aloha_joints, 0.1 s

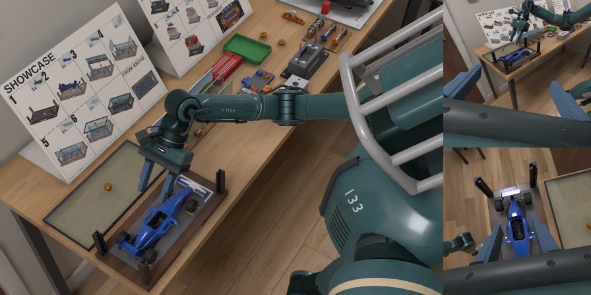R joints 48 26 -39 95 -113 82 -24, 528 -59 144, 21 58 -79, 94 -35 0, 48. L joints -34 41 67 121 -47 89 -72, 266 365 281, 47 -84 -25, -87 -40 -30, 110. Torso joints 388. Base. Camera 207 585 1109, 16 -63 -76, -97 -23 -1
[-0.593, 0.714, 1.164, 2.116, -0.818, 1.556, -1.257, 1.00, 0.835, 0.450, -0.675, 1.665, -1.965, 1.439, -0.425, 0.43, 0.388, 0.000, 0.000, 0.000]

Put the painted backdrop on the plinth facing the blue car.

[-0.593, 0.714, 1.164, 2.115, -0.818, 1.556, -1.257, 1.00, 0.818, 0.553, -0.610, 1.646, -1.866, 1.450, -0.528, 0.20, 0.388, 0.000, 0.000, 0.000]
